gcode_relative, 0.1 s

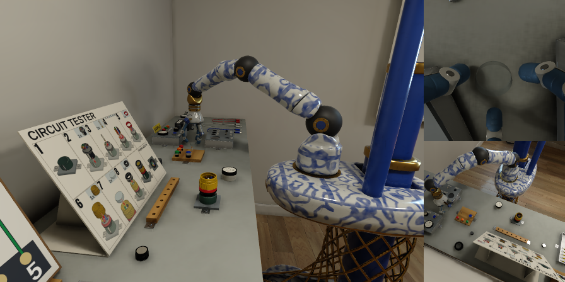R 579 -308 30, 1 0 -100, 77 -64 1, 56, tips 0 -36 146, 31 18 147, -31 18 147. Base. Camera 301 856 390, 15 -94 -29, -99 -17 3

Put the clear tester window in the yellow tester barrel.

G91 G1 X-0.5 Y0.5 Z-2.0 A0.0 B0.0 C0.0 S55.9
